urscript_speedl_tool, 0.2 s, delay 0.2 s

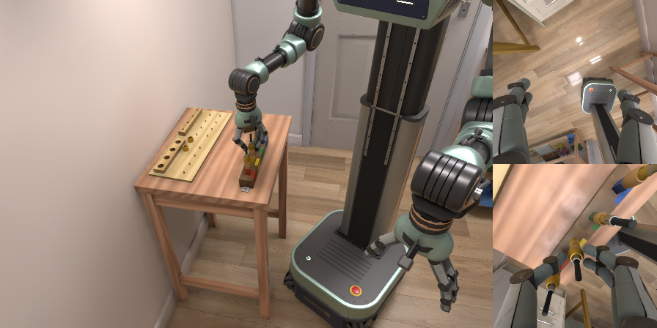R -29 740 971, 3 100 2, 89 -4 45, 24, tips 0 -21 145, 12 20 147, -12 20 146. L 256 597 374, 0 100 0, -72 0 69, 126, tips 0 75 145, 12 -74 147, -12 -74 147. Base. Camera 850, -4 65 76, 100 6 0

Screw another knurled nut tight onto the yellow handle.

speedl(in_tool([0.003, -0.001, -0.001, -0.02, 0.01, -0.02]), a=5) # right
rq_move(205) # right
set_thumb([0.000, 0.000, 0.000]) # right
set_index([0.000, 0.000, 0.000]) # right
set_middle([0.000, 0.000, 0.000]) # right
speedl(in_tool([0.000, 0.000, 0.000, 0.00, 0.00, 0.00]), a=5) # left
rq_move(0) # left
set_thumb([0.000, 0.000, 0.000]) # left
set_index([0.000, 0.000, 0.000]) # left
set_middle([0.000, 0.000, 0.000]) # left
set_base([0.000, 0.000, 0.00])
